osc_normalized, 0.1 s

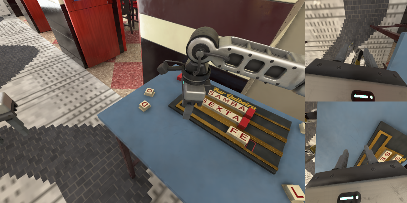R 422 -107 122, 0 0 -100, 99 -10 0, 48. L 325 386 122, 0 0 -100, 51 -86 0, 48. Base. Head 0 46. Camera 121 0 467, 70 0 -72, 0 -100 0

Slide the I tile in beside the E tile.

[-0.019, -0.068, -0.006, 0.000, 0.000, -0.125, 0.13, 0.000, 0.000, 0.000, 0.000, 0.000, 0.000, 0.13, 0.000, 0.000, 0.000, 0.000, 0.000]
